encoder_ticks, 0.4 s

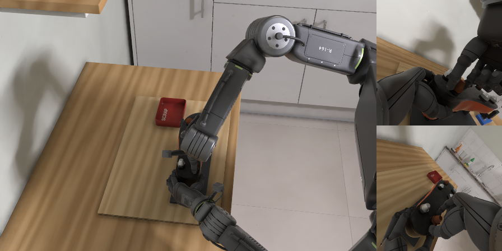R joints 115 -6 -139 82 112 -81 152, 517 -62 152, -1 0 -100, 11 -99 0, 15, tips 13 20 105, 13 58 106, 5 36 62, -8 34 56, -18 32 50. L joints 18 14 -33 93 61 -29 41, 532 -57 107, -1 -97 -26, -100 1 0, 59, tips 12 -5 105, 18 -77 106, 3 -77 105, -10 -75 102, -23 -73 92. Torso joints 715. Base. Camera 408 816 1118, 10 -72 -68, -99 -14 0
3358,1980,463,2978,3322,1123,3782,15,13,20,105,13,58,106,5,36,62,-8,34,56,-18,32,50,2251,2206,1670,3110,2746,1717,2510,59,12,-5,105,18,-77,106,3,-77,105,-10,-75,102,-23,-73,92,715,0,0,2048

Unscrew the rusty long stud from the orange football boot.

3367,1986,462,3008,3293,1145,3762,15,13,19,105,13,58,105,5,36,62,-8,34,56,-18,32,50,2252,2205,1669,3110,2746,1717,2510,44,13,-35,100,17,-60,105,4,-66,104,-10,-70,102,-24,-74,92,715,0,0,2048
